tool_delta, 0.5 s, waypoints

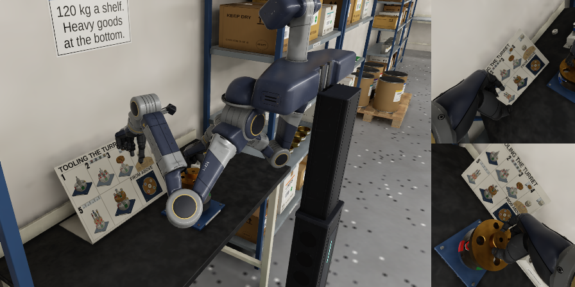R -69 708 1208, 1 100 5, -97 0 22, 24, tips 21 19 124, 21 72 126, 7 45 63, -10 43 56, -22 42 51. L -245 551 1030, 0 100 0, 64 0 -77, 24, tips 15 -19 125, 15 -74 125, 6 -43 74, -10 -40 66, -21 -39 60. Base. Camera 892, 1 44 90, 100 -2 0

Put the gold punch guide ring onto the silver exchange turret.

R501500511500500500485t502533489i499468488m500500500r500499500l500500500 L500500500t500501500i500500500m500500499r500500500l500500500 B500500500
